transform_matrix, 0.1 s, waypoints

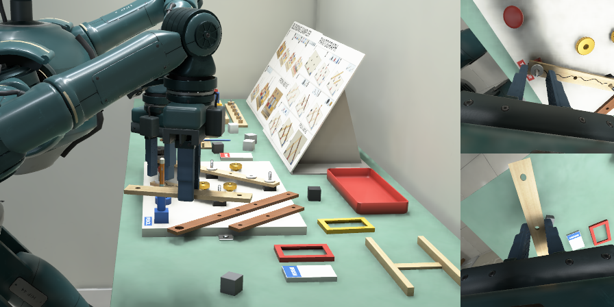R 307 -411 139, -1 -1 -100, 25 97 -1, 24. L 274 33 38, 0 0 -100, 77 -64 0, 31. Base. Camera 260 -1401 442, 10 96 -25, 100 -10 2
right matrix: -0.967 0.254 -0.008 0.307 0.254 0.967 -0.008 -0.411 0.005 -0.010 -1.000 0.139; gripper: 0.024
left matrix: 0.639 0.769 -0.003 0.274 0.769 -0.639 0.002 0.033 0.000 -0.004 -1.000 0.038; gripper: 0.031
base: 0.000 0.000 0.000

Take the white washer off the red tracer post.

right matrix: -0.971 0.240 -0.005 0.308 0.240 0.971 -0.010 -0.411 0.002 -0.011 -1.000 0.139; gripper: 0.019
left matrix: 0.638 0.770 -0.003 0.274 0.770 -0.638 -0.003 0.033 -0.004 -0.001 -1.000 0.029
